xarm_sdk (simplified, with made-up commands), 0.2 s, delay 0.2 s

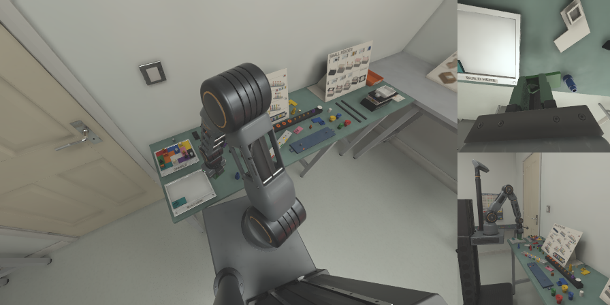R 346 107 91, 0 -1 -100, 48 -88 1, 21. Base. Camera 6 146 785, 52 -16 -84, -30 -95 0
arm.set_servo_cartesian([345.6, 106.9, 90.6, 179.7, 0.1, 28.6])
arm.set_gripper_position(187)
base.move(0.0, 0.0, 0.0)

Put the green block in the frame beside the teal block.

arm.set_servo_cartesian([331.8, 210.7, 81.3, 180.4, 0.2, 62.8])
arm.set_gripper_position(0)
